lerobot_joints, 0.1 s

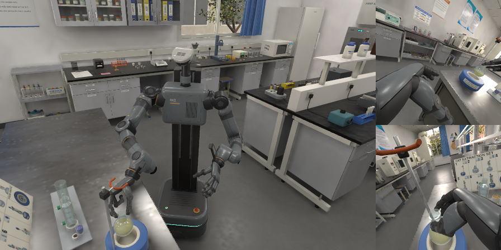R joints 60 30 -53 65 8 -64 137, 835 -161 190, 70 31 -65, 41 -91 1, 25, tips 17 25 123, 25 68 124, 6 66 124, -14 42 56. L joints -4 25 -2 113 -134 43 -130, 562 126 119, 35 -79 -51, -91 -41 -1, 96, tips 17 13 122, 29 -106 124, 6 -107 125, -18 -107 121. Torso joints 608. Base. Camera 1423 123 887, -88 -6 -46, -9 100 3
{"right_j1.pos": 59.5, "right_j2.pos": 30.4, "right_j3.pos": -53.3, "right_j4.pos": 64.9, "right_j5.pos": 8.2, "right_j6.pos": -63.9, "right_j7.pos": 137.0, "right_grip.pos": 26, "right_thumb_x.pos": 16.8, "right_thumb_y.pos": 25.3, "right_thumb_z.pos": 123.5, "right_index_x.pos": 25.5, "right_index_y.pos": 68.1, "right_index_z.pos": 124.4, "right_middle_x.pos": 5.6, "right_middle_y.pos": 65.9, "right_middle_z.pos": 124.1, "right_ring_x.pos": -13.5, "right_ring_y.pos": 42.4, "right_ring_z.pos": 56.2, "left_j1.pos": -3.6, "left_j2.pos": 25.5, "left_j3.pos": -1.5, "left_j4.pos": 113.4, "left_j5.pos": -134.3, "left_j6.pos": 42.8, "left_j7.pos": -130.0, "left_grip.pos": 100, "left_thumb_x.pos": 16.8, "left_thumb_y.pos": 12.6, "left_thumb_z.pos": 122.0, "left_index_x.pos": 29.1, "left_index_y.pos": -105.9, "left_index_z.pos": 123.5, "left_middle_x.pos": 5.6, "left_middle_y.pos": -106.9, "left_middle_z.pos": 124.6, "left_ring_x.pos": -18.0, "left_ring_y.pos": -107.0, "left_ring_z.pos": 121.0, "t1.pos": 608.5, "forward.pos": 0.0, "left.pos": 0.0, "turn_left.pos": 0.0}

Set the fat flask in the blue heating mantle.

{"right_j1.pos": 59.9, "right_j2.pos": 29.2, "right_j3.pos": -54.4, "right_j4.pos": 62.0, "right_j5.pos": 7.7, "right_j6.pos": -62.1, "right_j7.pos": 138.4, "right_grip.pos": 11, "right_thumb_x.pos": 18.6, "right_thumb_y.pos": 41.3, "right_thumb_z.pos": 119.4, "right_index_x.pos": 24.5, "right_index_y.pos": 58.5, "right_index_z.pos": 121.7, "right_middle_x.pos": 5.6, "right_middle_y.pos": 59.5, "right_middle_z.pos": 121.6, "right_ring_x.pos": -13.4, "right_ring_y.pos": 42.4, "right_ring_z.pos": 56.2, "left_j1.pos": -3.7, "left_j2.pos": 25.5, "left_j3.pos": -1.6, "left_j4.pos": 113.5, "left_j5.pos": -134.2, "left_j6.pos": 42.8, "left_j7.pos": -130.0, "left_grip.pos": 100, "left_thumb_x.pos": 16.8, "left_thumb_y.pos": 12.6, "left_thumb_z.pos": 122.0, "left_index_x.pos": 29.1, "left_index_y.pos": -105.9, "left_index_z.pos": 123.5, "left_middle_x.pos": 5.6, "left_middle_y.pos": -106.9, "left_middle_z.pos": 124.6, "left_ring_x.pos": -18.0, "left_ring_y.pos": -107.0, "left_ring_z.pos": 121.0, "t1.pos": 608.5, "forward.pos": 0.0, "left.pos": 0.0, "turn_left.pos": 0.0}
